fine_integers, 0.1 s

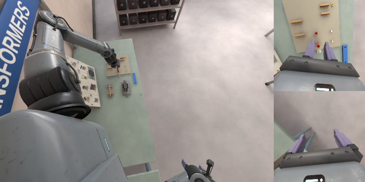R 398 -280 142, 18 15 -97, 68 -73 1, 94. L 291 637 106, 20 26 -94, 80 -60 0, 33. Base. Head 62 69. Camera 186 50 922, 17 32 -93, 88 -47 0
39797,-27972,14228,-28386,-11222,-3363,9400,29119,63708,10572,-26475,-13217,-4451,3258,0,0,0,10844,11995

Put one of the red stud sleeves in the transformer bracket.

39786,-27982,14207,-28386,-11223,-3364,9400,29096,63661,9091,-26446,-13249,-4452,3258,-8,-7,3,10819,11993
